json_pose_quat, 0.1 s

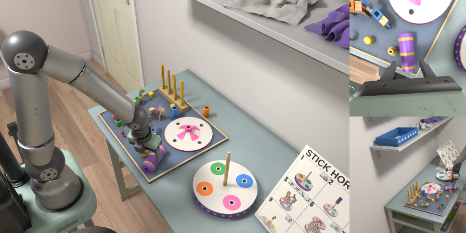R 372 -66 861, 18 9 -98, 49 -87 1, 64. Camera 55 -749 1708, 40 63 -67, 83 -56 -3
{"arm": {"position": [0.372, -0.066, 0.861], "rotation": [0.022, -0.962, -0.253, -0.102], "gripper": 0.064}}

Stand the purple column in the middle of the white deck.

{"arm": {"position": [0.371, -0.066, 0.846], "rotation": [0.027, -0.962, -0.253, -0.101]}}
